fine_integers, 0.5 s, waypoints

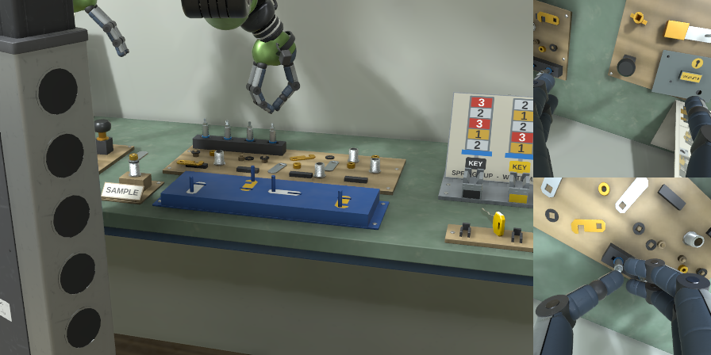R 468 -5 108, -3 1 -100, -89 46 3, 1, tips 0 -7 140, 12 11 143, -12 11 143. L 244 297 215, 8 -12 -99, -57 81 -15, 126, tips 0 75 145, 12 -74 147, -12 -74 147. Base. Camera -737 -1037 552, 70 62 -35, 65 -76 -1
46796,-548,10788,16216,-26633,-398,72,0,-726,14006,1152,1055,14311,-1151,1056,14311,24395,29713,21527,-9263,29494,-2159,12610,0,7517,14544,1152,-7408,14654,-1152,-7408,14654,0,0,0

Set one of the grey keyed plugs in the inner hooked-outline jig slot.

48368,531,9100,16226,-26664,-507,2067,0,-1959,14551,1151,1825,14700,-1151,1825,14700,24380,29722,21524,-9262,29494,-2161,12610,0,7519,14542,1152,-7410,14652,-1151,-7410,14652,21,-2,-2
